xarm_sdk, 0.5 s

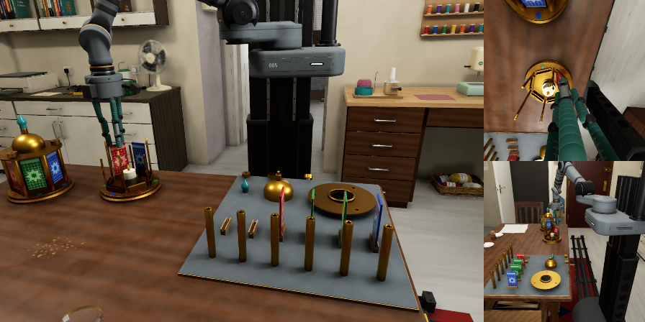R 291 -497 137, 0 0 -100, -73 -68 0, 27. Base. Camera 1176 -21 430, -92 -10 -37, -9 100 -4
arm.set_servo_cartesian([291.1, -497.3, 136.6, -179.9, 0.1, -46.9])
arm.set_gripper_position(177)
base.move(0.0, 0.0, 0.0)

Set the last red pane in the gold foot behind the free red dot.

arm.set_servo_cartesian([295.3, -493.4, 121.6, -179.9, 0.0, -46.9])
arm.set_gripper_position(83)
base.move(0.0, -0.2, 0.0)
